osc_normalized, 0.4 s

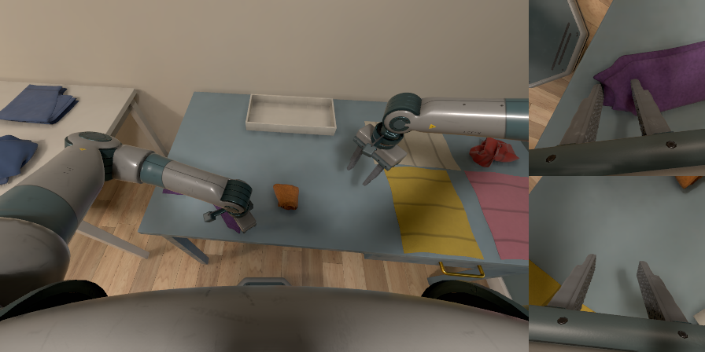R 503 -313 988, 1 0 -100, 84 55 1, 60. L 390 86 836, 8 6 -100, 82 57 10, 41. Base. Head 0 58. Camera 125 -2 1583, 53 0 -85, 0 -100 0

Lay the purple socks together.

[0.000, 0.000, 0.000, 0.000, 0.000, 0.000, 0.06, 0.029, 0.025, -0.003, 0.014, -0.027, -0.001, 0.58, 0.000, 0.000, 0.000, 0.000, 0.000]
